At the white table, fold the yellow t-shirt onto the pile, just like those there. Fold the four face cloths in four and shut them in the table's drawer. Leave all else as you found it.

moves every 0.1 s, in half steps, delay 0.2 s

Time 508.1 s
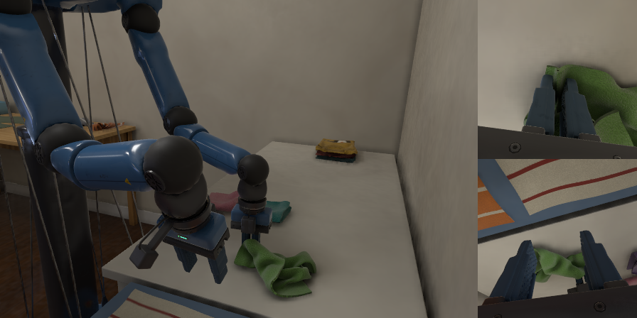C516 R488586375514592537410496544050e419541404 L510620440501600499597499474006e458544499

L499504502
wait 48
L499496502
L501488503502500501500
L503482503
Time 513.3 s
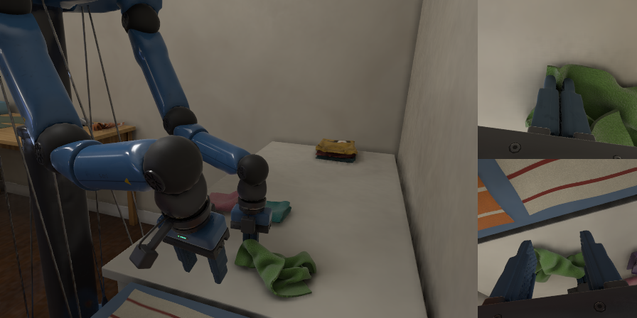C516 R488586375514592537410496544050e419541404 L510620441501600499597499474006e457544499

L504476502500502500490
L506462505499502497500
L511446505499502493500
L511440505498502490500
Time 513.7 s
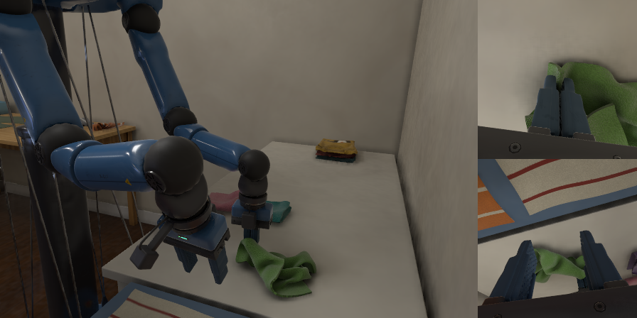C516 R489586375514592537410496544050e420541404 L511615441501600500596499473006e457545500

L509446504497502492500
L507466503498502495500
hold
L500500500
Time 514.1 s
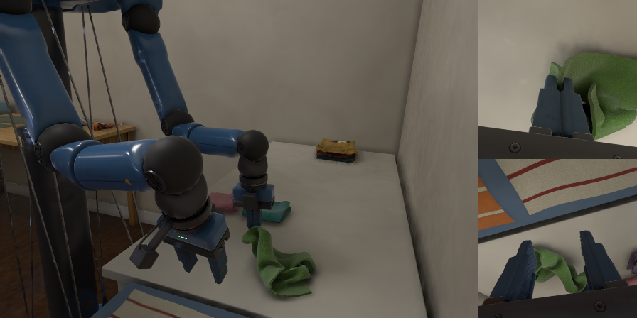C516 R488586375514592537410496544050e420541404 L513603442507600497596493472005e455547502

hold
hold
hold
hold
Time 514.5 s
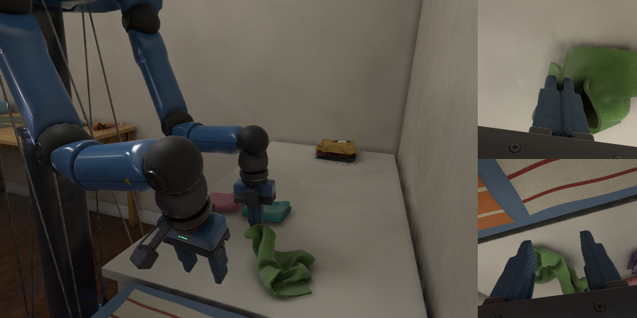C516 R488586375514592537410496544050e420541404 L514603442507600498596492472005e455547502

R504498506505500498500 L507474503496502494500
R508498512509500495500 L515448507494502489500
R507496514511500494500 L516440508495502487500
R506496516513500495500 L515440507496502485500
R509496515511500496500 L515438507496502485500
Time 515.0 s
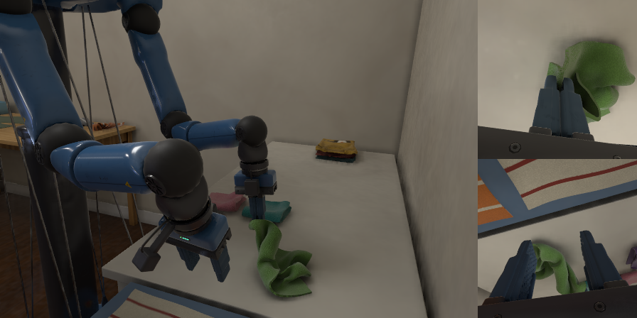C516 R490586377516589542410496544050e420541404 L516594443514599494594485471005e454549504

R509496515511500496500 L515440505495502487500
R509496515511500494500 L517440506495502487500
R507496514513500495500 L516440508495502487500
R509496515513500495500 L514440509496502485500
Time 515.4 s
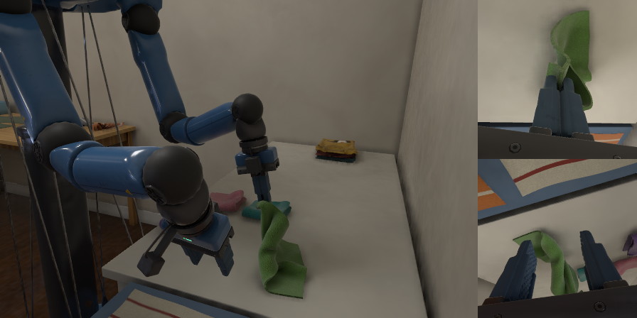C516 R492585380519585550410495544050e420540403 L520580444524597490592474470005e453549505

R510498516512500492500 L510440507494502484500
R510498516512498492500 L509440509494502484500
R509498515514498493500 L509440509496502485500
R510498516514498493500 L509440509496502485500
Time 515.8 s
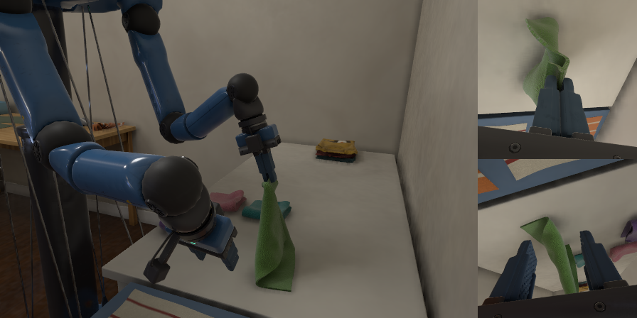C516 R494584384523578558410495542050e420539402 L522567446535593486588462470005e453550506

R510498516514498493500 L510440507495502482500
R510496516512500492500 L509442509495502482500
R509496515512500492500 L509442509494500484500
R508498517514498493500 L509440509494502484500
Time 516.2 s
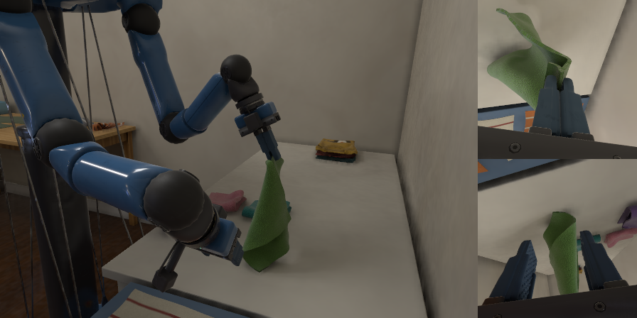C516 R496584387525571566409495541050e421538401 L524555448545588483583452470005e453550506

R510496516514498493500 L509438509494502484500
R510496516512498492500 L509440509496502485500
R509498515512500492500 L507444508496502485500
R505498509 L505466504
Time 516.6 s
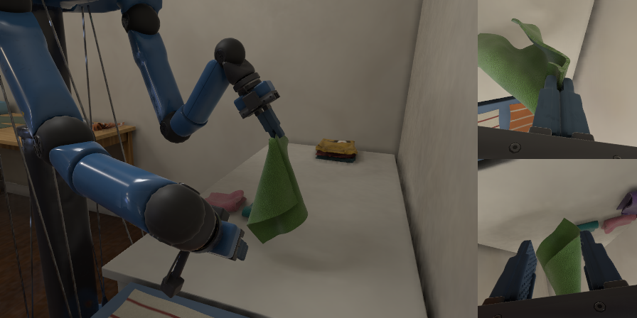C516 R498583391528562573408496539050e422537400 L526540450555580478575441471005e454549504

R501498503503500499500
hold
hold
hold
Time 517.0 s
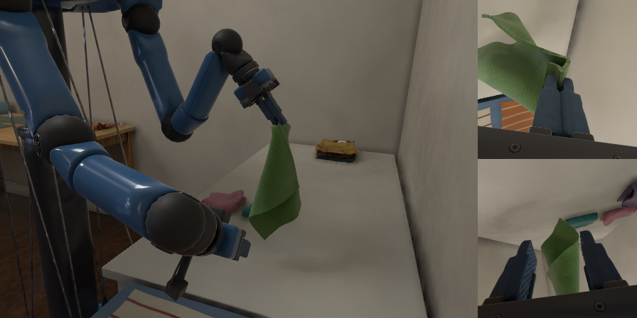C516 R499583392530558576408496539050e422536400 L527536451558578477573437472004e455548504

hold
hold
L499498502499500497500
hold
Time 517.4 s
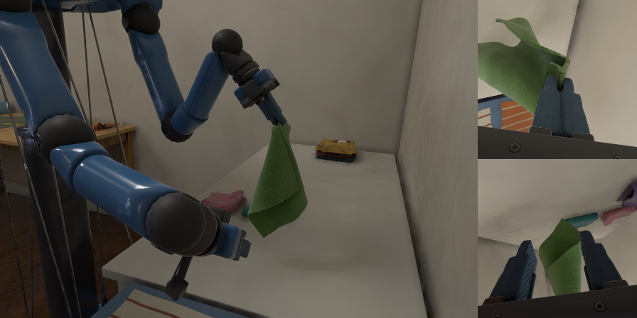C516 R499583392530558576408496539050e422536400 L527536451558578477573438472004e455548504

hold
hold
hold
hold
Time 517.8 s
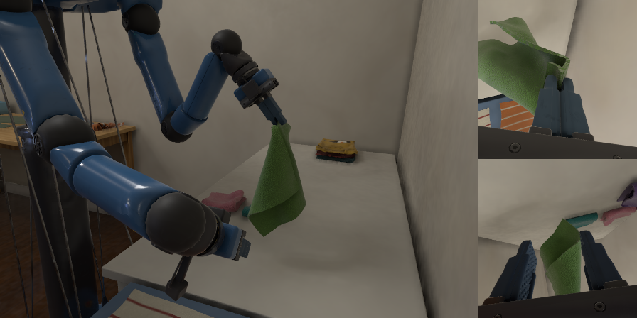C516 R499583392530558576408496539050e422536400 L527536451559577477572437472004e454548504

hold
hold
hold
hold
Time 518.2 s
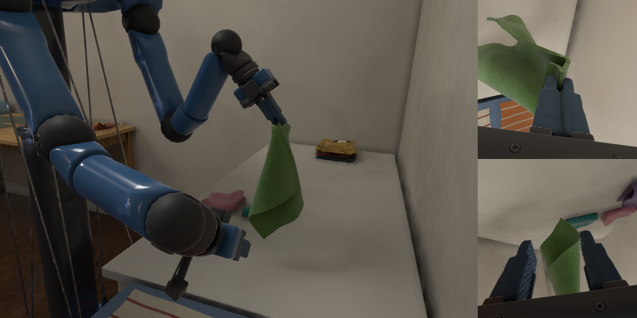C516 R499583392530558576408496539050e422536400 L527536451559577477572437472004e454548504

hold
hold
hold
hold
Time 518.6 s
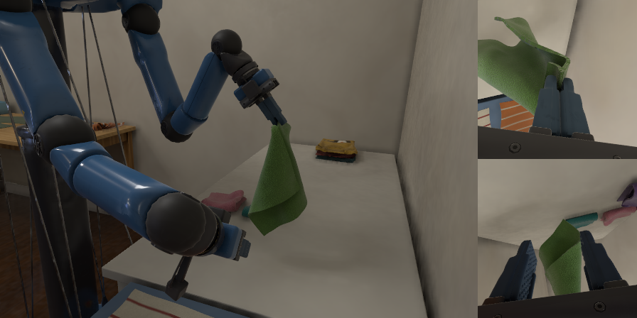C516 R499583392530558576408496539050e422536400 L527536451559577477572437472004e454548504

hold
hold
hold
hold
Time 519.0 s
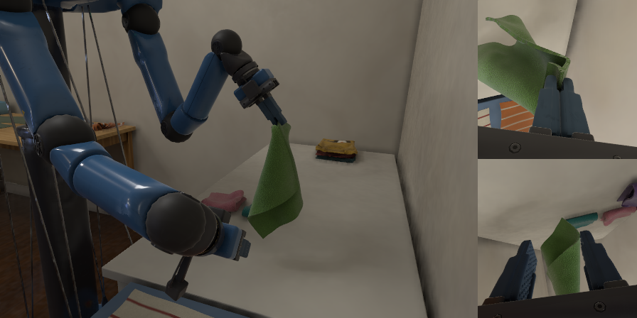C516 R499583392530558576408496539050e422536400 L527536451559577477572437472004e455548504

hold
hold
hold
hold
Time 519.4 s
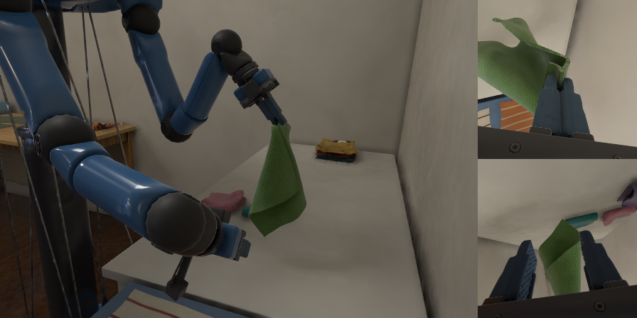C516 R499583392530558576408496539050e422536400 L527536451559577477572437472004e454548504

hold
hold
hold
hold
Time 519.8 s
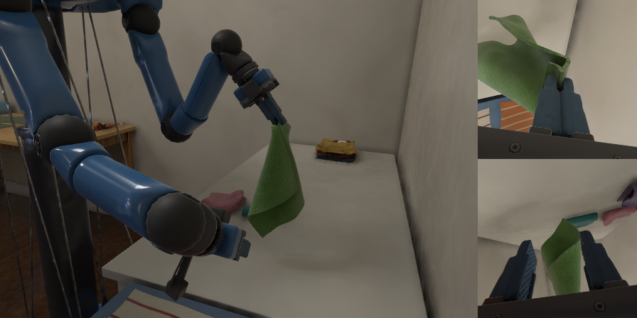C516 R499583392530558576408496539050e422536400 L527536451559577477572437472004e454548504

hold
hold
hold
hold
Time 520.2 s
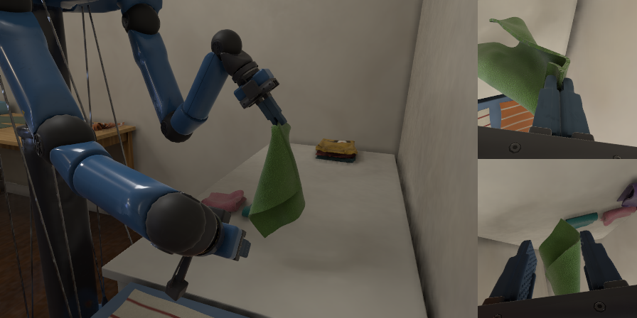C516 R499583392530558576408496539050e422536400 L527536451559577477572437472004e454548504

hold
hold
hold
hold
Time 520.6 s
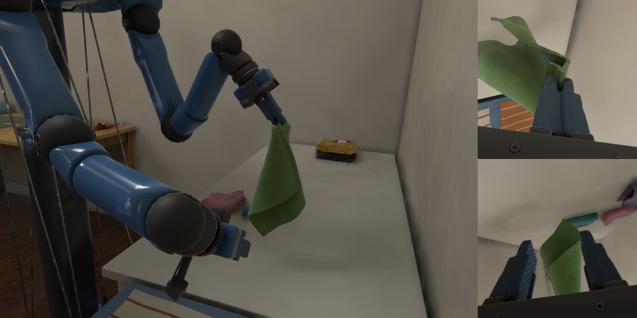C516 R499583392530558576408496539050e422536400 L527536451559577477572437472004e454548504

hold
hold
hold
hold
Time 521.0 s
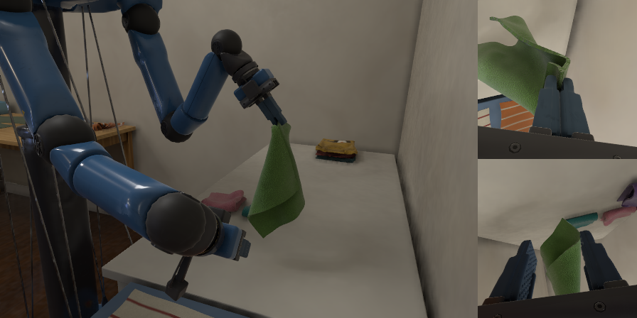C516 R499583392530558576408496539050e422536400 L527536451559577477572437472004e454548504

hold
hold
hold
hold
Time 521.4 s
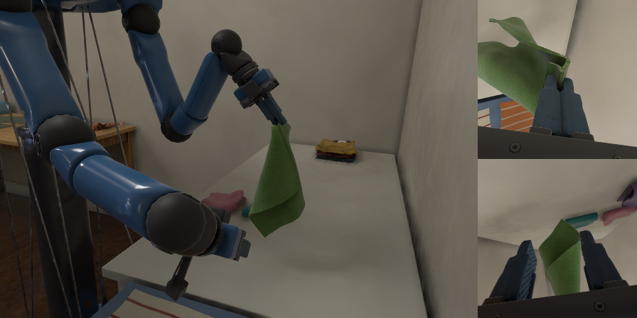C516 R499583392530558576408496539050e422536400 L527536451559577477572437472004e454548504

hold
hold
hold
hold
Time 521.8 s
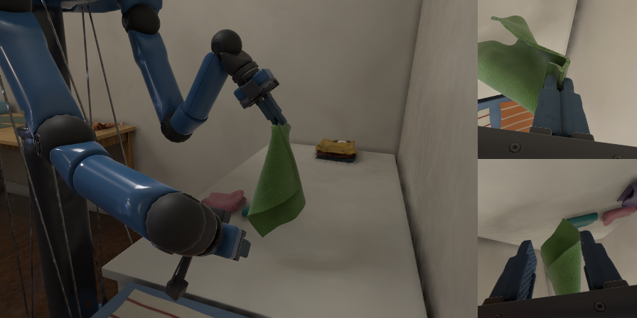C516 R499583392530558576408496539050e422536400 L527536451559577477572437472004e454548504

hold
hold
hold
hold
hold
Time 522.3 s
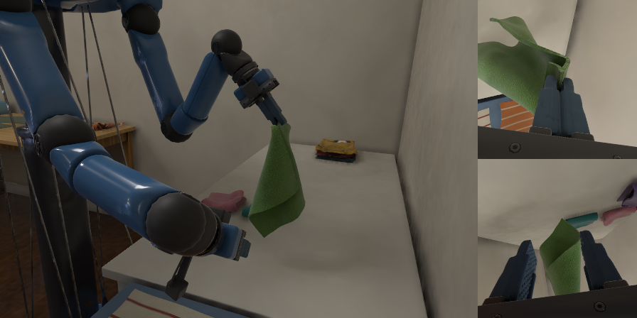C516 R499583392530558576408496539050e422536400 L527536451559577477572437472004e454548504

R500498504 L498500499492488503500
R501496507498498499503 L497500501484478506500
R500494509499498497500 L497498501481476507500
R500494509 L497498501481474507500
